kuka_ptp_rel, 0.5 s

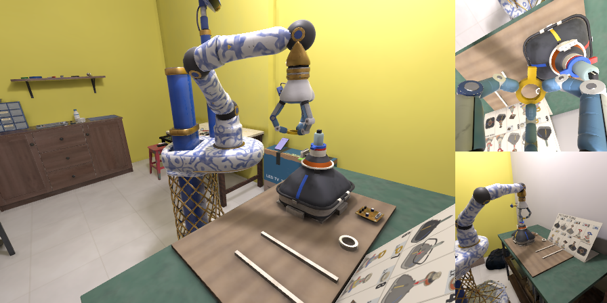R joints -77 -54 -87 90 -54 93 -10, 344 -363 273, -1 0 -100, 100 -2 -1, 40, tips 0 -29 132, 24 12 132, -24 13 132. Torso joints 492. Base. Camera 293 -995 435, -22 92 -32, 97 22 -6

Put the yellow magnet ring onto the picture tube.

PTP_REL {A1 -11.41, A2 -0.46, A3 2.63, A4 -3.91, A5 -0.92, A6 4.51, A7 -12.03}
GRIP(24.7)
SET_middle({middle_x -1.5, middle_y -0.5, middle_z 0.9})
SET_torso({t1 1.4})
